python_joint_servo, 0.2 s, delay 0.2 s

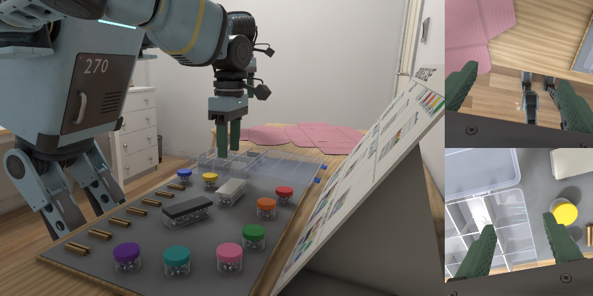R joints 118 29 -111 93 -86 71 -108, 516 -143 82, -1 1 -100, -15 -99 0, 54. L joints 118 46 -96 112 90 -85 57, 472 205 168, 6 -1 -100, -15 -99 0, 90. Torso joints 438. Base. Camera 698 -790 265, -28 92 -26, 96 29 0
right.servo_j([2.058, 0.508, -1.943, 1.629, -1.499, 1.238, -1.894])
right.gripper.move(0.054)
left.servo_j([2.065, 0.810, -1.679, 1.953, 1.566, -1.480, 0.987])
left.gripper.move(0.090)
torso.move(0.438)
base.move(0.000, 0.000, 0.000)

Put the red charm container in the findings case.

right.servo_j([2.004, 0.478, -1.899, 1.258, -1.434, 1.284, -2.247])
left.servo_j([2.066, 0.811, -1.678, 1.953, 1.566, -1.480, 0.986])
